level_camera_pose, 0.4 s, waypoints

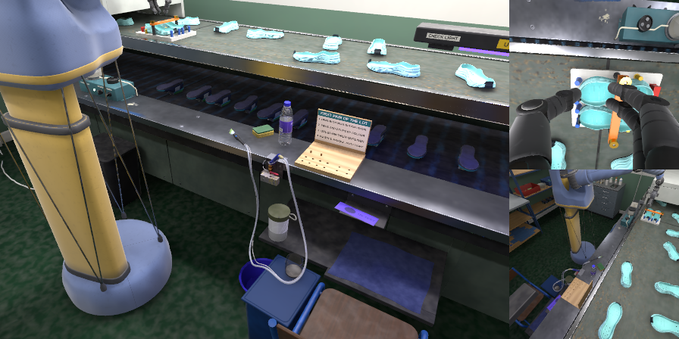R -538 321 2157, 0 100 0, -85 0 52, 44, tips 0 -34 176, 15 33 178, -15 33 178. Base. Camera 1562, 0 55 83, 100 -1 0
R365580789500600500415500552044t500500500i500500500m500500500 B500500500

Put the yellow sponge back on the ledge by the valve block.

R368582778500600500415500552082t500481500i500519500m500519500
